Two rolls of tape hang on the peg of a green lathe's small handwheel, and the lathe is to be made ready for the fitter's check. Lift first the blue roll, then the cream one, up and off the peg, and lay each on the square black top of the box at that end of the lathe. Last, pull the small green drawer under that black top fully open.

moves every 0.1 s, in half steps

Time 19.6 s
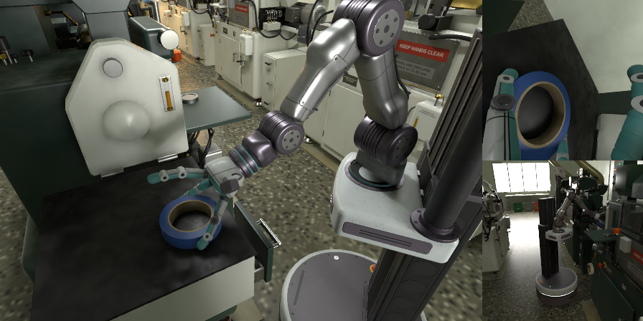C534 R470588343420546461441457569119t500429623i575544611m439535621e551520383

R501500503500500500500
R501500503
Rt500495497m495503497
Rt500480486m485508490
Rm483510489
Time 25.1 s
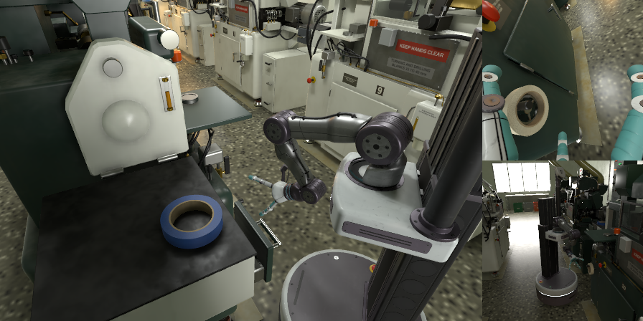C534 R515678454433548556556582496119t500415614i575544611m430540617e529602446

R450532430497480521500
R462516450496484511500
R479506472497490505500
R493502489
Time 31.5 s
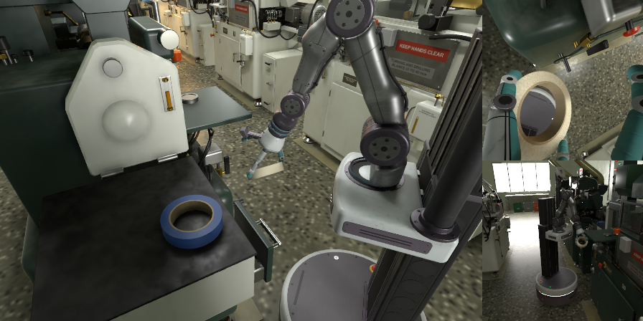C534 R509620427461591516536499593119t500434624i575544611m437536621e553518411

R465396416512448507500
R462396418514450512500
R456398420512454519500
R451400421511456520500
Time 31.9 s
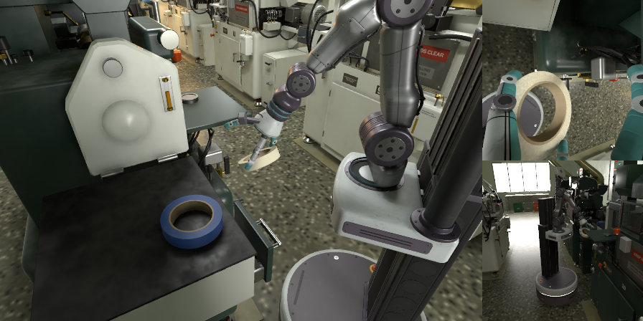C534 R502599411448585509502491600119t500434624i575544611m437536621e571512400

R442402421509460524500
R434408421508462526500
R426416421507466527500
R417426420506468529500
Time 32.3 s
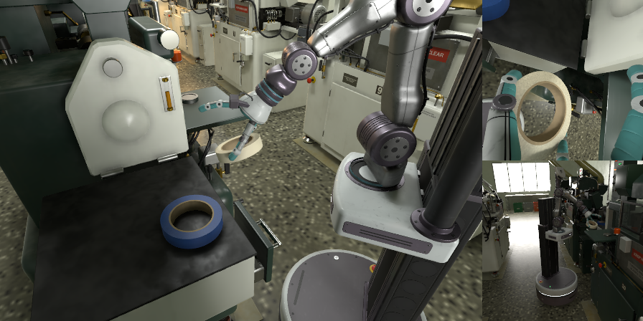C534 R490582397435576500481484597119t500434624i575544611m437536621e577512398

R406442423507470532500
R398458425509470533500
R389482432513470533500
R389504441517472531500
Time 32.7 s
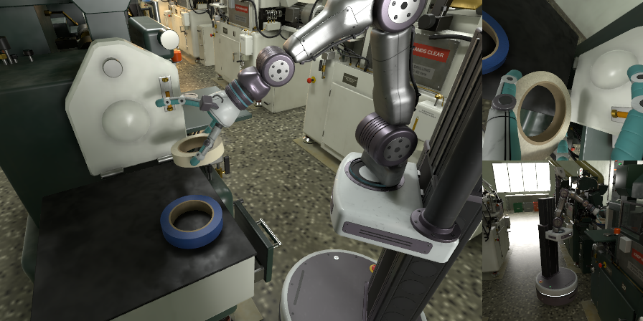C534 R466574381420559488464469588119t500434624i575544611m437536621e565514396

R407532456516478525500
R436552471512486519500
R468554484507492511500
R488544493
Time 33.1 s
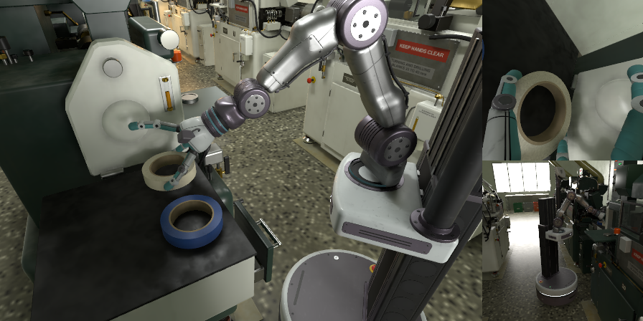C534 R454584375416552485460458581119t500434624i575544611m437536621e549520392

R498532499
R502524501
R502514501
hold
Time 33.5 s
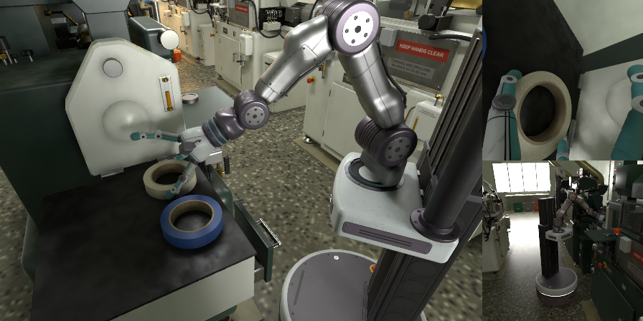C534 R454588375415551485460458581119t500434624i575544611m437536621e545522392

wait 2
R501500503
Rt500495498m498501499
Rt500482490m486508490
Rm483510488
Rt500487492
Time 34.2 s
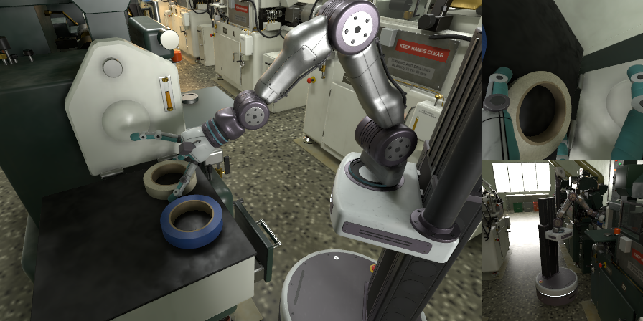C534 R454588375415551485460458582119t500420617i575544611m427542615e545522392

Rm496503496
Rm503498503
Rm506497505
hold
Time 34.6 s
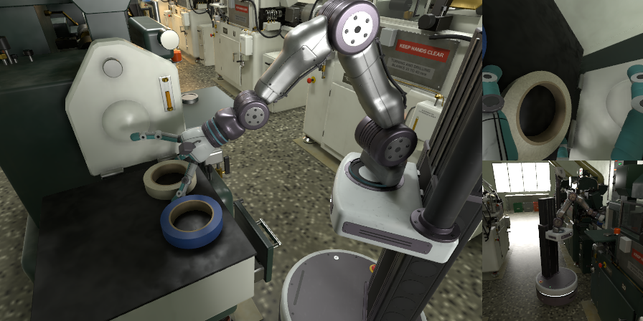C534 R454588375415551485460458582119t500415614i575544611m423544612e545522392

hold
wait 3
R501498503
R500498504
hold
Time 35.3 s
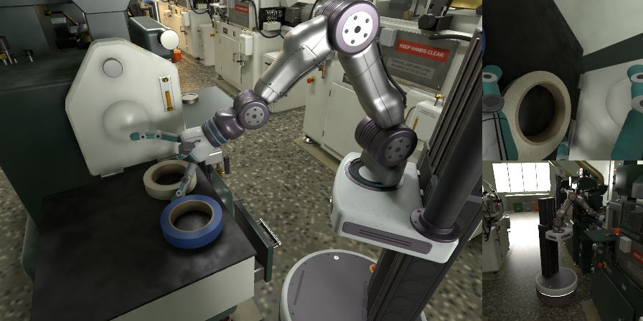C534 R454588375415551485460458582119t500415614i575544611m427542615e545522392

hold
hold
R511482504t500516509i490494508m504497502
R521464507
R530446508t500515508m504497502
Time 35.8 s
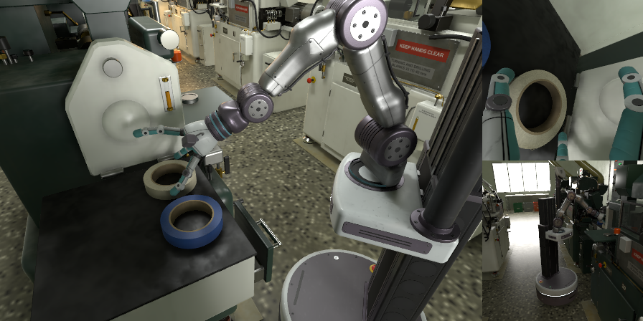C534 R456583376415551485460458582119t500428622i568539617m431540617e549520392

R539438508501498498500t500509503i488493507m511494507
R558430503507494495500i488493505m511493506
R577432498517486491500t500504500i489494504m511494505
R595462483531472486500i490495502m510494503
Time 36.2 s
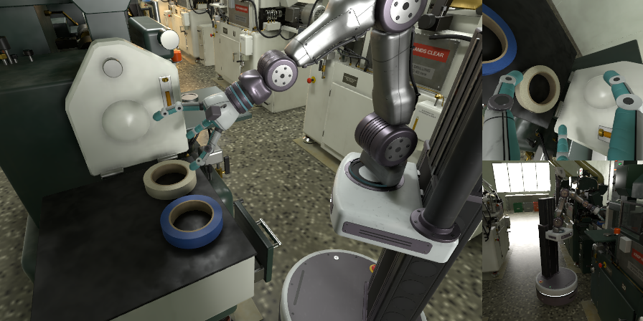C534 R470570376419556484453453575118t500436623i556532623m442534622e565514395

R607500469545456477500t500502500i489493501m512493501
R610526461552444474500t500503500i490494500m511493501
R609538459552438474500t500509500i491495500m510494500
R608544456552432474500t500509500i491495500m510494500
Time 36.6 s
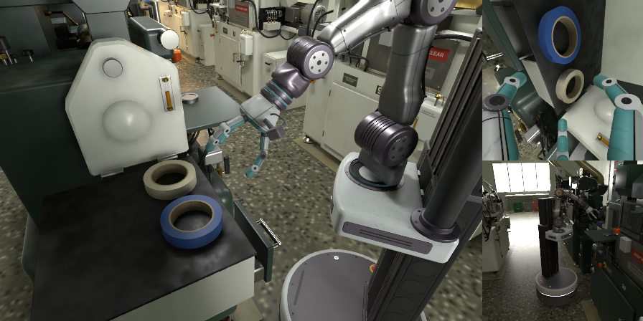C534 R490575369434572480426443537098t500440624i546526623m453527624e579511397

R604548456549428475500t500509500i490494500m509495500
R598546457543428476500t500507500i490494500m510494500
R587542460537432480500t500508500i490494500m510494500
R566532469527444485500t500508500i490494500m510494500
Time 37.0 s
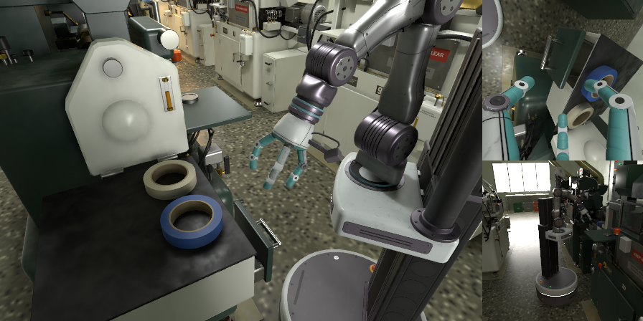C534 R513585361459589478415454473071t500452624i533519624m466520623e582511398

R547522478518460489500t500509500i490494500m510494500
R526512487508480493500t500509500i489494500m511494500
Rt500509500i489494500m511494500
R501500498501498498500t500512500i495497500m505497500
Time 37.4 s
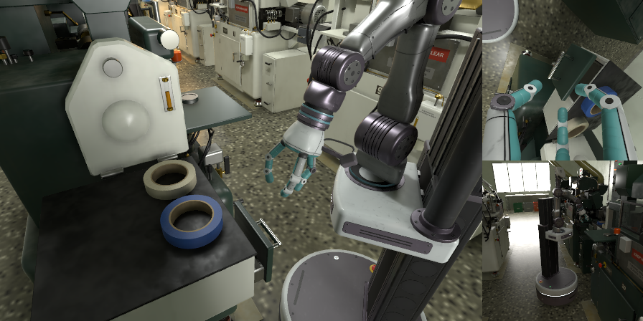C534 R518587358465591479418459459046t500463624i522513624m477513624e582511398

Rt500512500i495497500m505497500
Rt500513500
Rt500504499i493496498m507496498
R501500503t500515494i480488489m521488489
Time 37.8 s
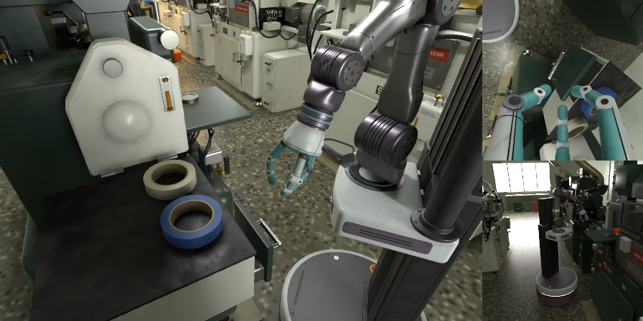C534 R518587358465591479418460459030t500475623i516509623m482510623e582511398

R501504503t500507498i493496497m508495497e500506500
R501518503t500516494i486492491m515491491e500520500
R499534502t500496503i512507505m489506505e500536500
R499546502e498544499
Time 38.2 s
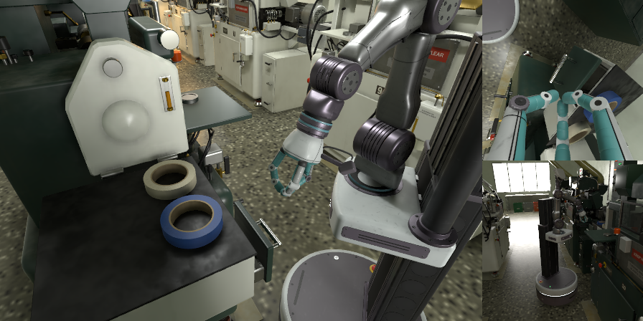C534 R518592358465591479418460459011t500484621i509505619m491505619e582515398

R498552503e497544498
R500550504e497542498
R501542503e500542500
R499526502e505540503
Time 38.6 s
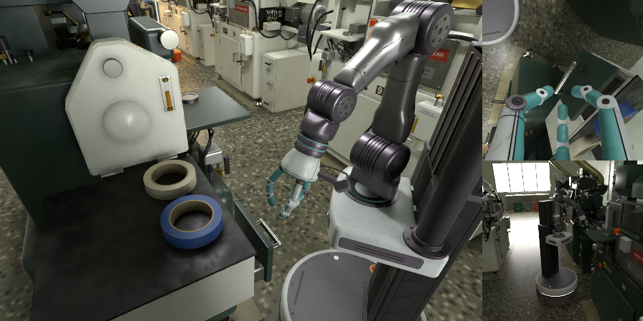C534 R518602358465591479418460459029t500478623i518511623m482510623e581524398

R499510502
hold
hold
hold
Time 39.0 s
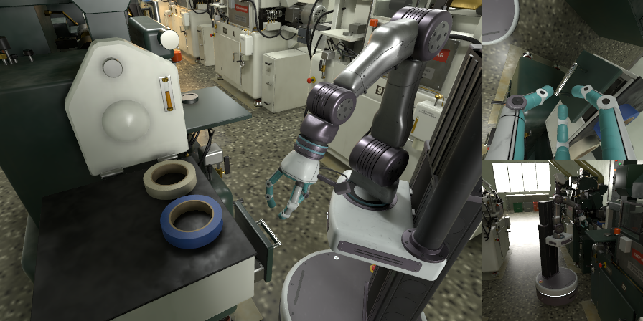C534 R518603358465591479418460459029t500478623i519511623m482510623e582527398

hold
R490512497
R483524490
R477534484
R474536485
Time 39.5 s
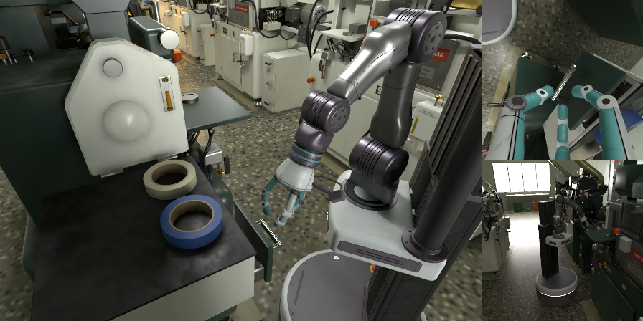C534 R515607356466592479418460459029t500478623i519511623m482510623e577527395

R479536488
R483532493
R487530495
R490526497
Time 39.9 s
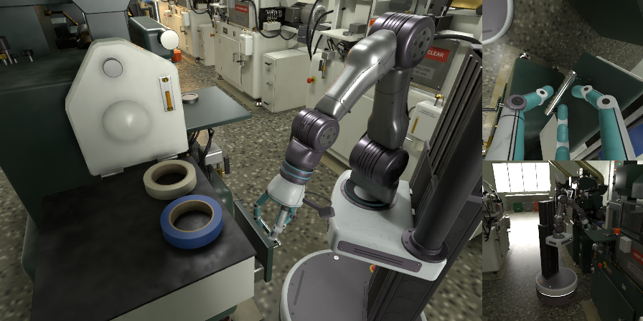C534 R511614354466592479418460459029t500478623i519511623m482510623e570529391

R494514499
hold
R501500503
hold
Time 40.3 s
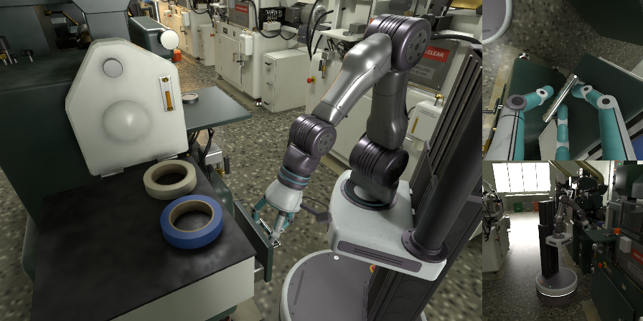C534 R510616353466591479418460459029t500478623i519511623m482510623e568529390

Rt500505500i496498500m504498500
hold
Rt500505500
Rt500505500i496498500m504498500
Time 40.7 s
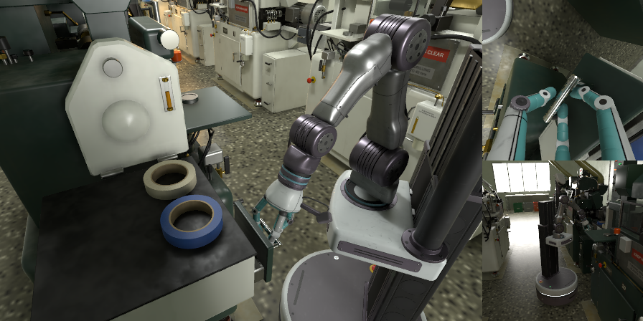C534 R510616353465591479418460459021t500483623i516509623m485509623e568529390

Rt500505500i496498500m504498500
Rt500505500i496498500m504498500
Rt500505500i496498500m504498500
Rt500500499i496498500m504498500
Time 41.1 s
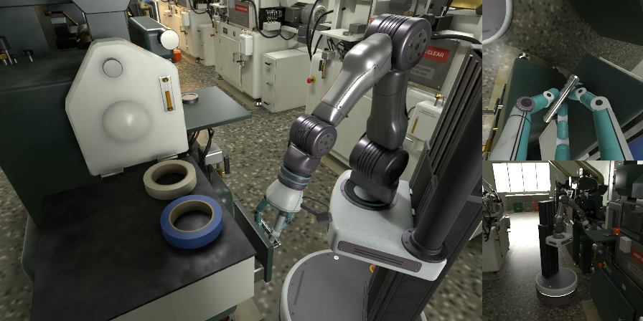C534 R510616353466591479418460459012t500487624i512507623m489506623e568529390

Rt500499499i496498500m504498500
Rt500499499i496498500m504498500
Ri496497500m504498500
Ri496497500m504497500
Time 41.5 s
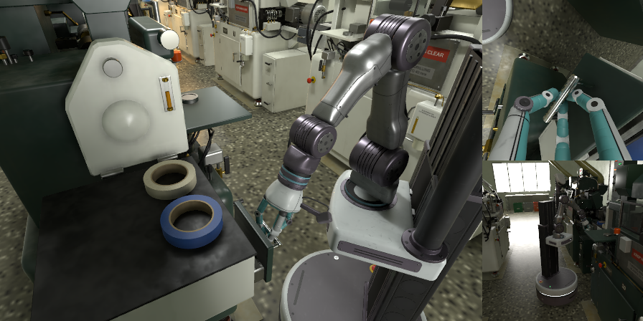C534 R510616353465591479418460459007t500486623i508504623m493504623e568529390

Ri495497500m505497500
Rt500506497i492495495m508495495
Rt500520489i477486479m523487479
Rt500530478i467481460m533481460
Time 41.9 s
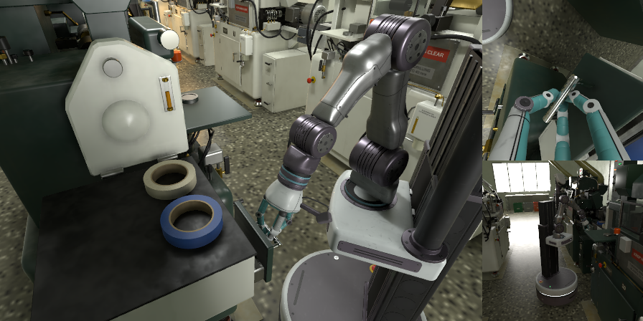C534 R510616353466591479418460459001t500489622i505503623m496502623e568529390

Rt500531474i466480454m534481454
R512494507501500498500i466480456m534481456
R524494514503500495500t500528476
R544494523505500491500t500528477m533481457
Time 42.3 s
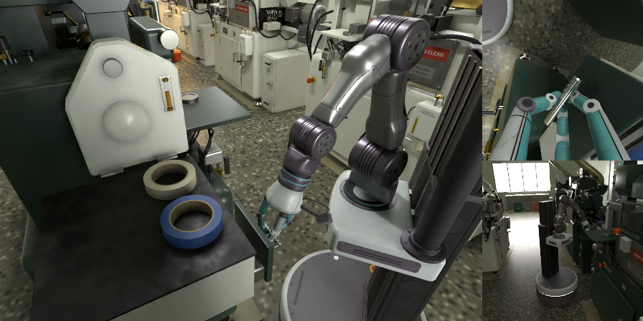C534 R511617354467592479418461458000t500493620i504502622m497502621e569529390

R560494532506500490500
R568494534507500488500
R570496535507500488500
R570496535507500488500
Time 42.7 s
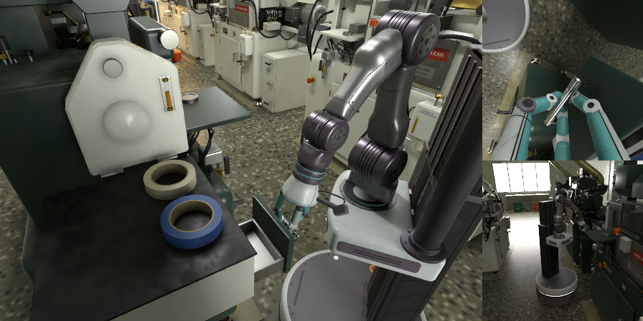C534 R522617359473595483415469457000t500493620i504502622m497502621e576528394

R568498534508500486500
R562498533508500486500t500526478
R555498529507500488500
R548498525505500491500
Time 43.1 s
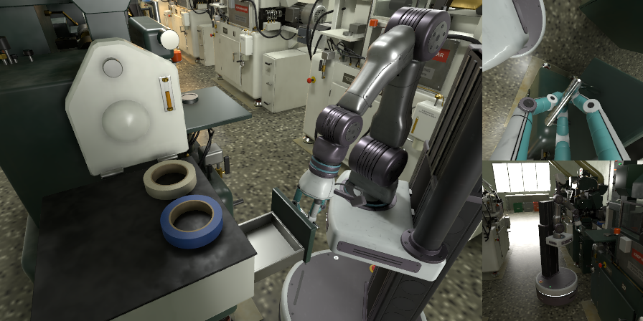C534 R533618365481597487413477456000t500494620i504502622m497502621e582527398

R540498523504500493500
R535498520504500493500
R530498517504500493500
R516498509
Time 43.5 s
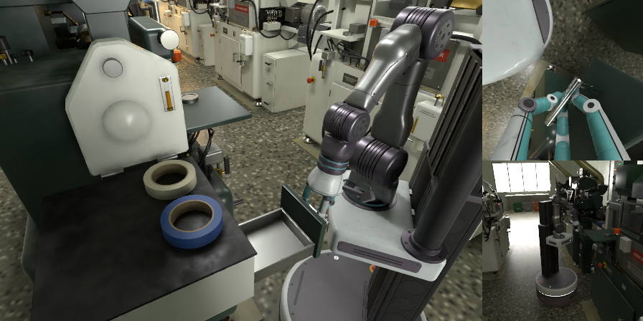C534 R538618367484598489413481456000t500494620i504502622m497502621e586527400

R508498507
hold
R508498507
hold
hold
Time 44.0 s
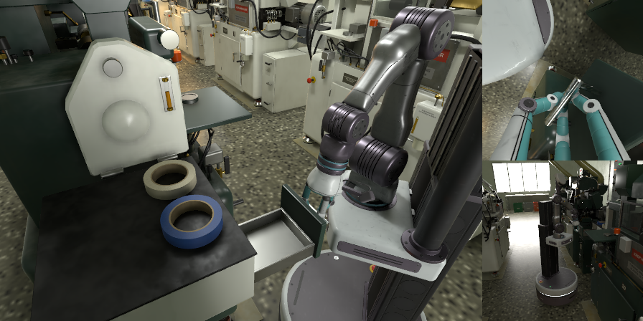C534 R538618367485598490412482456000t500494620i504502622m497502621e585527400

Rt500514491i478488482m521488482
Rt500501500i499500500m501500500
Rt500498500i501501500m499501500
Rt500497500i503502500m497502500
Rt500489500i511506499m489507499
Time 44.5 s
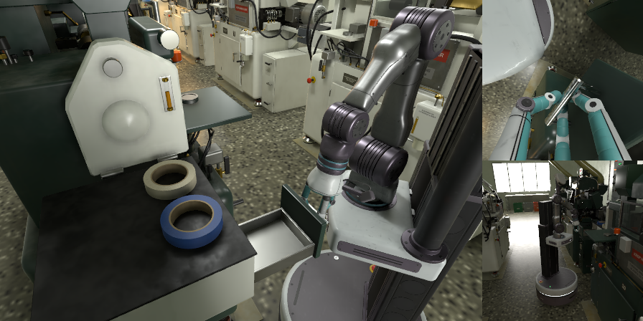C534 R538618367485598490412482456002t500491621i507504623m494503622e585527400

Rt500484501i514508499m485509500
Rt500489502i516509500m484509500
Rt500496502i513508500m485509501
Ri515509502m483510502
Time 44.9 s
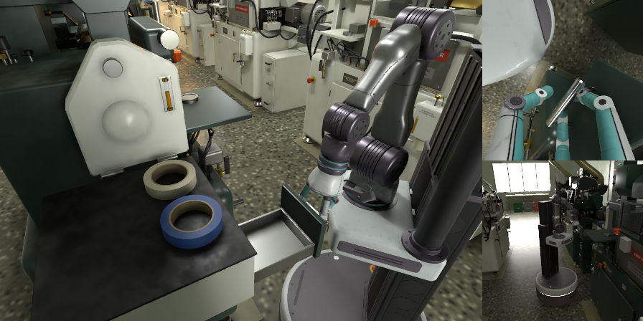C534 R539618367485598490412482455017t500478623i511507620m490506619e585527400

Ri517510503m481511504
R502490504i518510504m479512504
R502478504i519511504m477513504
R504460505501502498500t500499500i520512504m476514504
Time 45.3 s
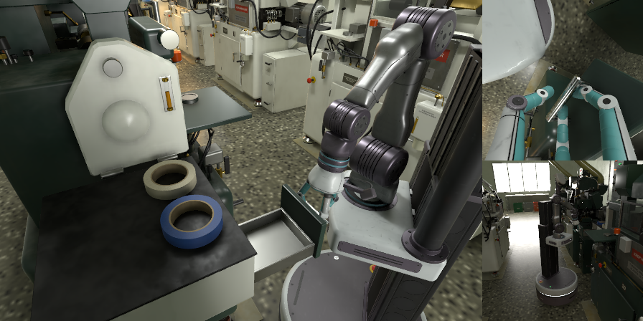C534 R539615368485598490412482455033t500479623i522513623m479512622e586527401

R504446505502502497500i516509503m479512503
R499436502502500497500i500500501m489506501
R497428501503500495500i490494499m508496500
R499418502i488493499m514492499
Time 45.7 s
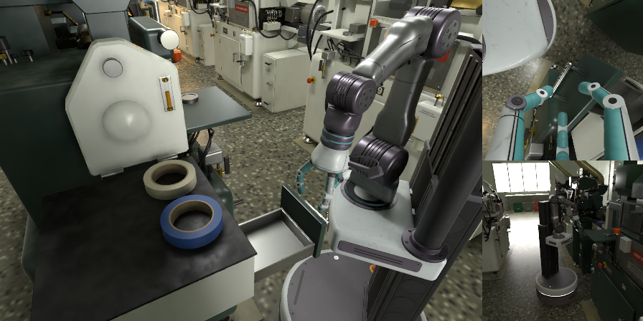C534 R539601368488599492412486456044t500478623i525515624m470518624e591528404

R499408502i491495499m514492499
R501402503
R501400503
R499408502m502499500
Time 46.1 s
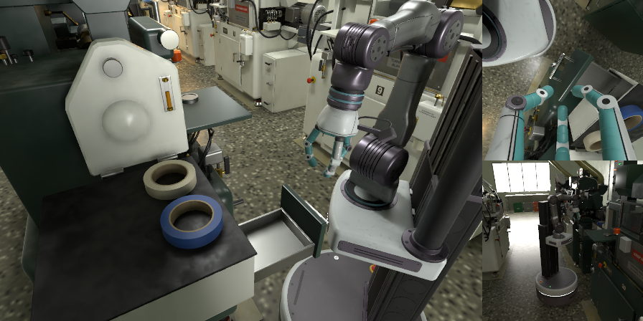C534 R539583368488599492412486456031t500478623i519511623m480511623e593528405

R498420503
R498438503
R499456502
R499474502
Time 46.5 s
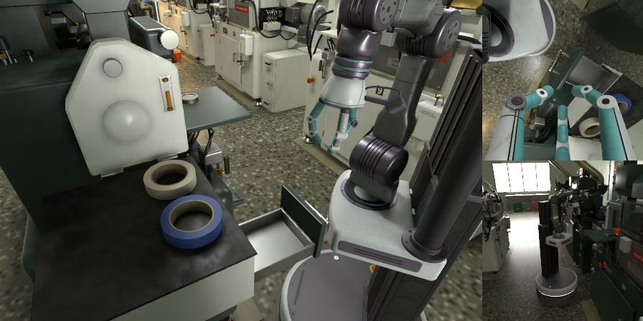C534 R539568368488599492412486456030t500478623i519511623m481511623e591528404

R498488503
hold
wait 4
R499500502
R497500501
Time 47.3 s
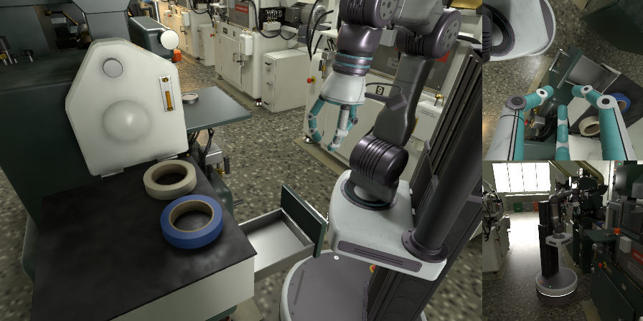C534 R539568368488599492411486456030t500478623i519511623m481511623e591528404

hold
hold
hold
hold
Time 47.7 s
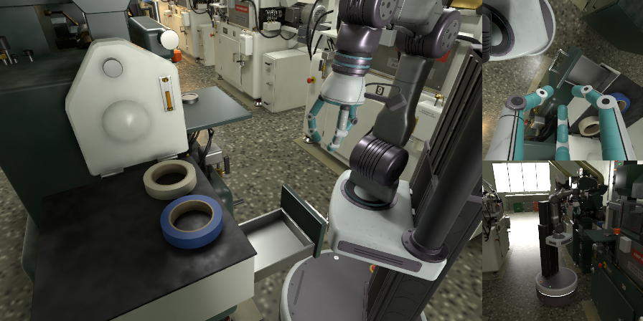C534 R539568368488599492411486456030t500478623i519511623m481511623e590528404

hold
hold
hold
hold
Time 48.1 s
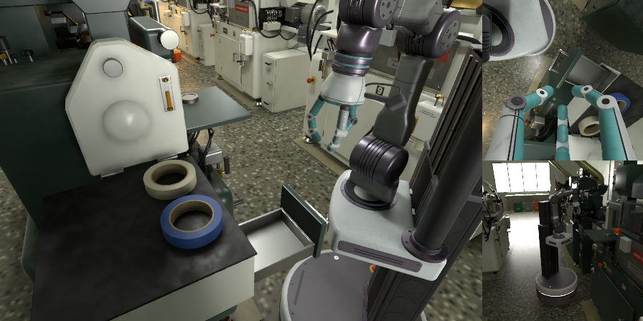C534 R539568368488599492411486456030t500478623i519511623m481511623e590528404

done
